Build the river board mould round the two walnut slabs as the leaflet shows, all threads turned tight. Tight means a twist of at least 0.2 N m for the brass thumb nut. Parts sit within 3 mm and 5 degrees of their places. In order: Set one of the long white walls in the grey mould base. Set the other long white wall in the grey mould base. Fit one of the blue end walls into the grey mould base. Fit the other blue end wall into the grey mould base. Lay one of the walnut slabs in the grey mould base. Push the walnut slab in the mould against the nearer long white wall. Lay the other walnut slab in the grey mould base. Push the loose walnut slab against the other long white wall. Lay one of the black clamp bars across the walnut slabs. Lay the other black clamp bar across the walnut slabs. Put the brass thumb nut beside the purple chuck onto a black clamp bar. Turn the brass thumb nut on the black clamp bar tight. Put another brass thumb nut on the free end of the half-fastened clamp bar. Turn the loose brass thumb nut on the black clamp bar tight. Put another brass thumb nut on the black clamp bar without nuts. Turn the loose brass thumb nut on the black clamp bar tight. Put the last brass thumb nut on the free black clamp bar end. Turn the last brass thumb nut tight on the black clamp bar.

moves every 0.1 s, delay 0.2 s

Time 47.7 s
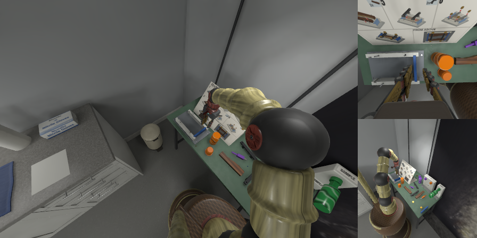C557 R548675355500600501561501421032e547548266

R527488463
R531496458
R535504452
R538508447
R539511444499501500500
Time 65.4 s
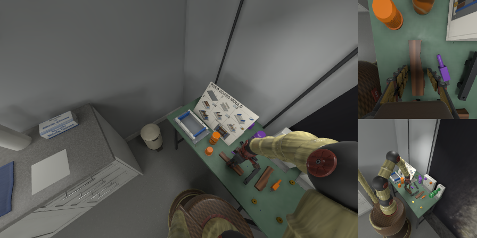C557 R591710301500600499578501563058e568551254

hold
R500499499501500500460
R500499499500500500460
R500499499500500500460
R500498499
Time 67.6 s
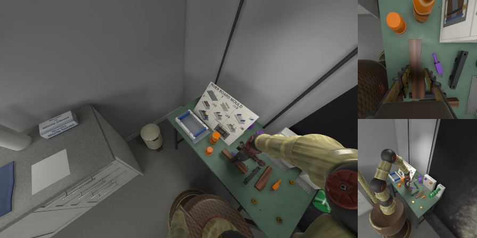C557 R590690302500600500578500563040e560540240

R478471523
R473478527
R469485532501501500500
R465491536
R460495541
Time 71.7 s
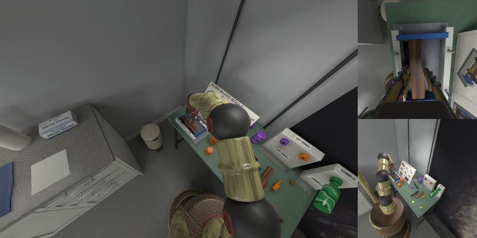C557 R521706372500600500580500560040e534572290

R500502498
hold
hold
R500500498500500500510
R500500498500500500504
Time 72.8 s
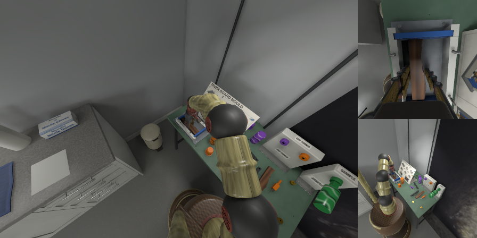C557 R521709372500600500580500560044e534573291

R500480499
R500474499
R497475498501500500535
R492485496
R488495495
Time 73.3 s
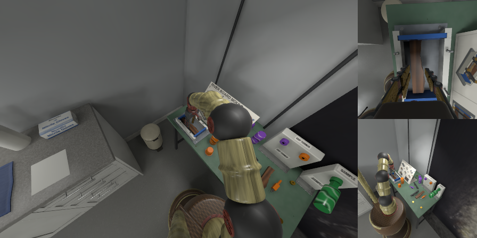C557 R521700372500600501580500560044e534568287

R486500496
R490501497500500500538
R495500497
hold
hold
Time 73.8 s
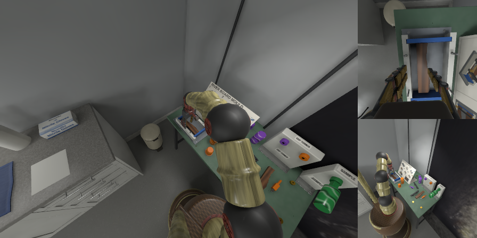C557 R516700371500600501580500560071e532567287

hold
hold
R500504499
R500514499
R500520498
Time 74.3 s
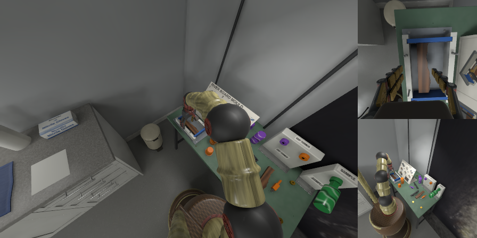C557 R516700371500600501580500560085e532568287

R500519499
R500513499
R499506497
R497500496
R495498494
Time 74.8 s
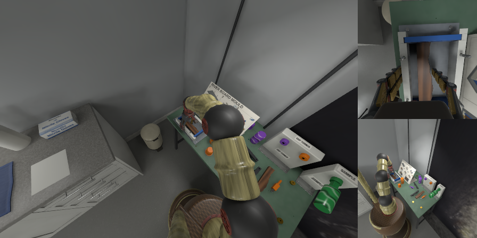C557 R516709371500600501580500560085e531572290

R495498495
hold
R499498498
R500498498500500500471
hold
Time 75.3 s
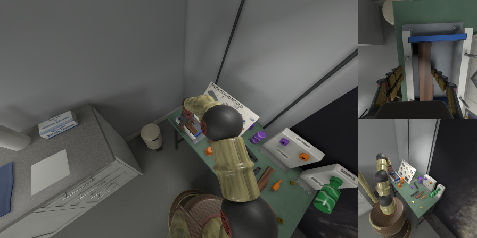C557 R514709369500600501580500560085e530572289

hold
hold
hold
hold
hold
hold
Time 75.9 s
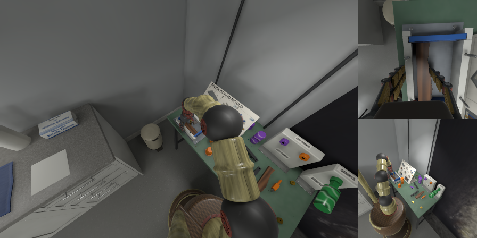C557 R514709369500600501580499561065e530572289

R501498499500500500510
hold
R500498499
hold
hold
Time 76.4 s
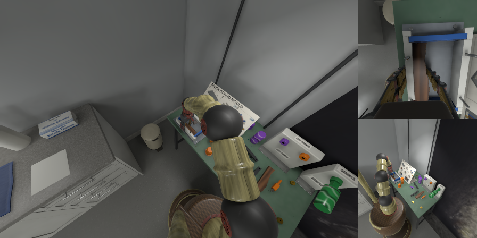C557 R514709369500600501580500560056e530572290

hold
hold
hold
R500487499
R500474498500500500485
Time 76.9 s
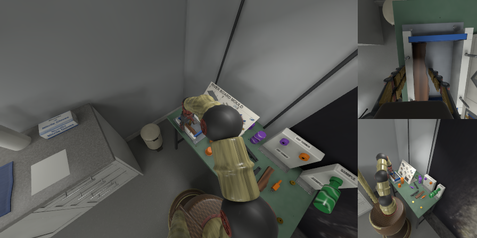C557 R514709369500600501580500560066e530572289

R501460497
R503456492
R507459482500502500500
R512469469499504500500
R518483455499507500500
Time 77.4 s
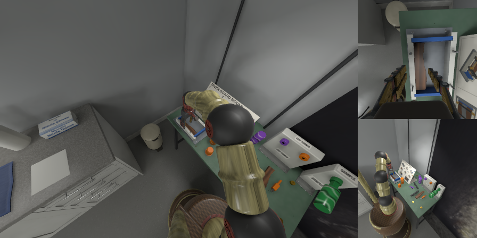C557 R515692366500600501580499560059e532561281

R522493446500511500500
R525499442500515500500
R528499444499517500500
R533500448498517500500
R539500453499517499500
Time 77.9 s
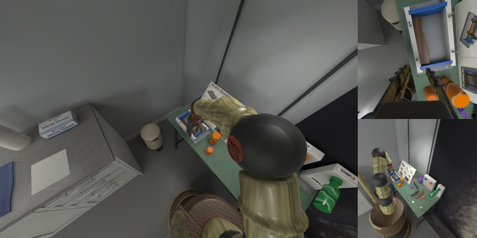C557 R527688341499600502591500541051e538548263

R546501457499518499500
R552500460499518499500
R557500464499519500500
R561500469499519500500
R564501473499519499500
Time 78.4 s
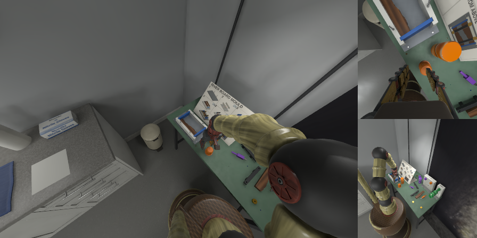C557 R552689320499600501599501510051e548542249

R565501477499520498500
R565500478499520498500
R566500479499519499500
R567501479499519499500
R567501479500520499500
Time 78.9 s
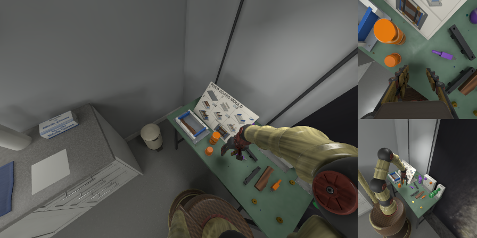C557 R585690308499600500597501475051e560541244

R567501479500520498500
R567500479499519498500
R567500479499519498500
R567501479499519499500
R566501479499517499500
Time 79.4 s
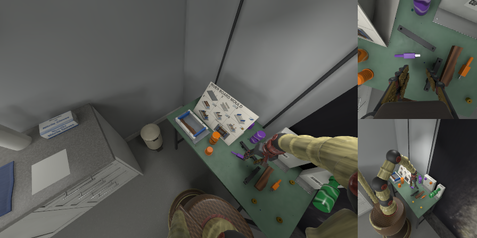C557 R619691297499600500582501443051e574544243

R564501480499514498500
R556504483500510498500
R544509486500505499500
R526513491
R512515496
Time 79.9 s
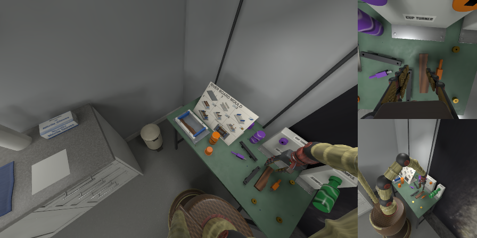C557 R650695288498600500567501426051e590550243

R503510499500500498500
hold
hold
hold
hold
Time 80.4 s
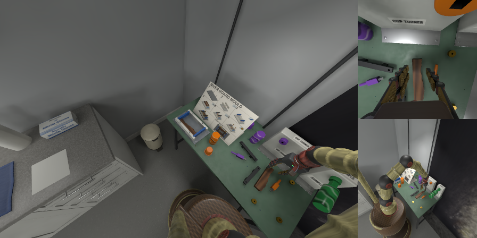C557 R651698287500600500567500426051e593553244

hold
R500499500
hold
R499499500
R499499500
hold
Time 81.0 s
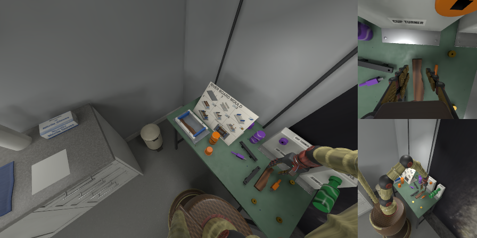C557 R651698288500600500567500426051e593553244

hold
R498507498
R497516498500501500500
R496524498
R498524499
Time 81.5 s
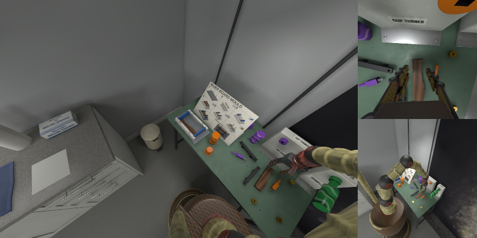C557 R651703288500600500567500426051e595555246

R499521499
R499515498500500500500
R499507499
hold
hold
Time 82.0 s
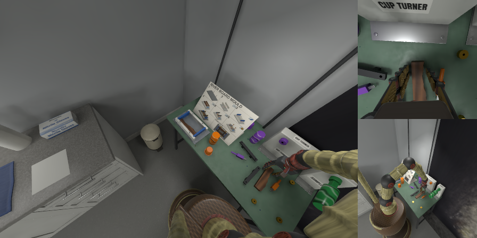C557 R650712287500600500567500426051e599560248

R499498499500500500460
R499499499500500500460
R500499499500500500460
hold
hold
hold
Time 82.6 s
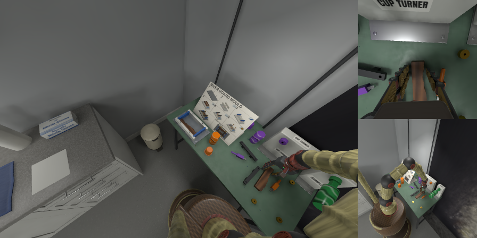C557 R650712287500600500567500426051e599560249

hold
hold
R499498499500500500460
R499498499500500500461
hold
hold
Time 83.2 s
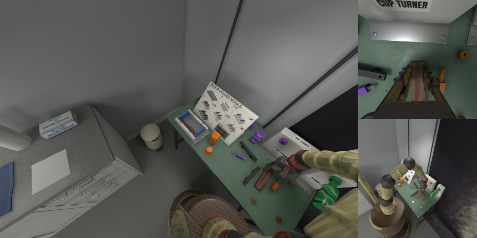C557 R650712287500600500567500426034e599560249

hold
hold
hold
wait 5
R499486499
R498473500
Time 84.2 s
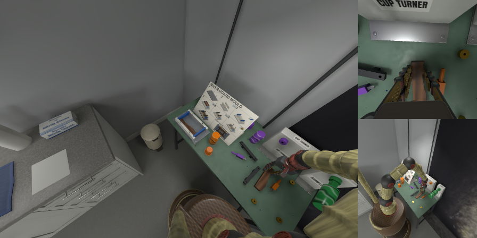C557 R650712287500600500567500426034e599560249

R496459502
R492453505
R487452509500501500500
R481457513499503500500
R474464518499506500500
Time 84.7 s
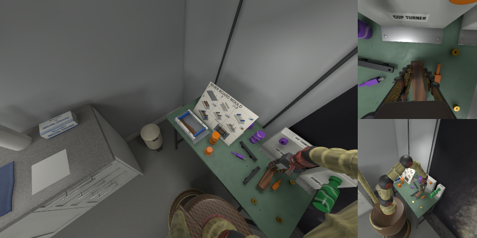C557 R647693289500600500566500425034e589550243

R469470523500510501500
R461478527500516501500
R455483531500521501500
R449488535500524501500
R446490537500526501500
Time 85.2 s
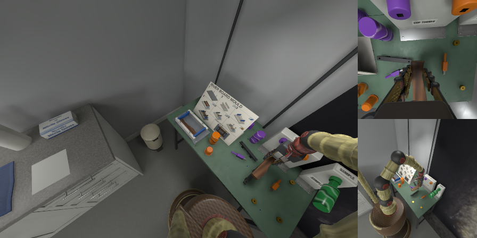C557 R632680300501600499551499414034e575543242

R444492538500527501500
R444492539501528501500
R445492539501528501500
R445492538501527501500
R445492538501527501500
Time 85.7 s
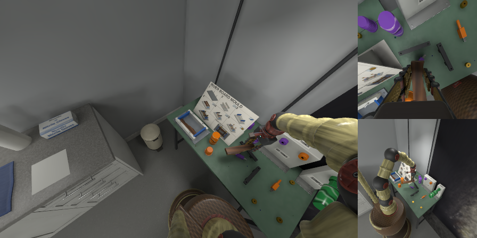C557 R604676320500600499505499400034e564542248

R444492539501527501500
R444492539501527501500
R444492539501527501500
R445492538501527501500
R446493537501527501500
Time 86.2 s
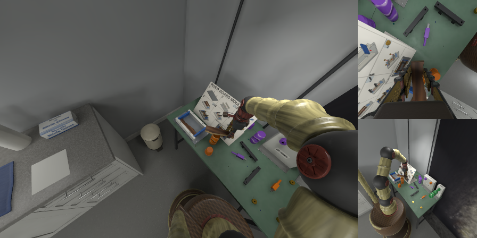C557 R575672340500600500458500409034e555543257

R450497535501524501500
R455502531501520501500
R461510527501514501500
R467518522501510501500
R474528517
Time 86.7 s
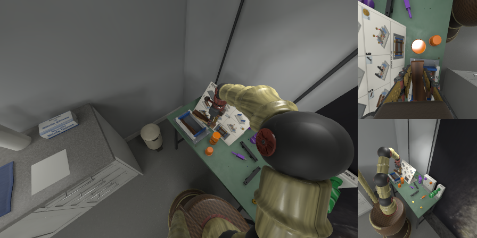C557 R547672359500600500423500436034e547549269

R481534512501502501500
R487539508
R493540504
R497533501502500500500
R499523499
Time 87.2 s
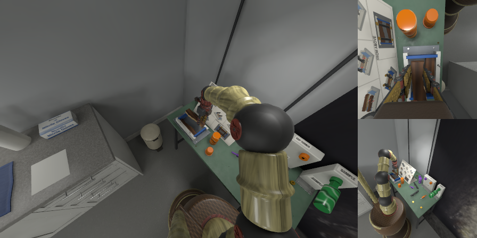C557 R538690366499600500420499440034e543559280

R500510498501500500500
hold
hold
hold
hold
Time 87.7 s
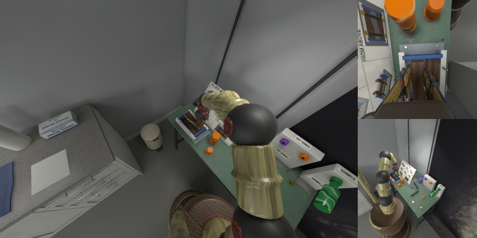C557 R538697366499600501420500440034e542562282

hold
R501498498
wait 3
R500500499
R500502500
R500503500
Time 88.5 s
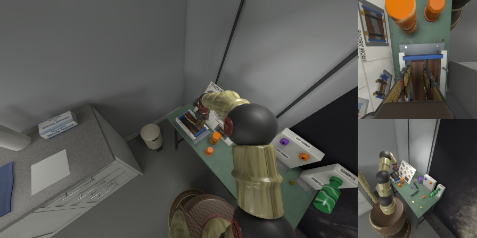C557 R538697366499600501420500440034e542562283

R500503499
R500504498
R500505497
R501503498
hold
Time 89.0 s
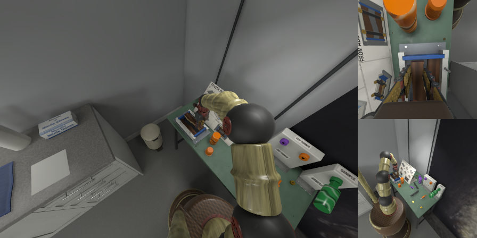C557 R538700366499600501420500440034e542564284

R500497499501501500500
hold
hold
R500505498
R501513497
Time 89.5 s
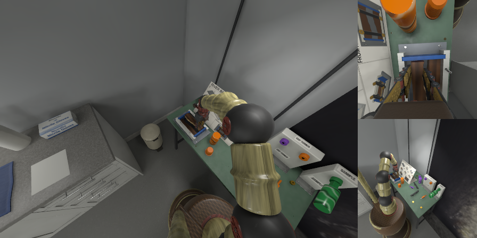C557 R538700366500600501420500440034e542564284

R501517497
R500514498
R500509499
R500506498
hold
